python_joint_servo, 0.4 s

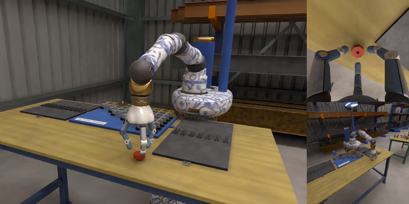R joints 6 68 5 45 -6 67 -99, 696 -46 895, 0 -1 -100, -12 99 -1, 53, tips 0 -35 146, 30 18 146, -30 17 146. Torso joints 590. Base. Camera 1283 234 1207, -90 -36 -23, -38 93 3
arm.servo_j([0.103, 1.193, 0.094, 0.785, -0.105, 1.168, -1.723])
arm.gripper.move(0.053)
arm.move_thumb(0.000, -0.035, 0.146)
arm.move_index(0.030, 0.018, 0.146)
arm.move_middle(-0.030, 0.017, 0.146)
torso.move(0.590)
base.move(0.000, 0.000, 0.000)

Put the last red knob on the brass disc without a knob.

arm.servo_j([0.096, 1.233, 0.075, 0.752, -0.083, 1.169, -1.611])
arm.gripper.move(0.054)
arm.move_middle(-0.031, 0.018, 0.146)
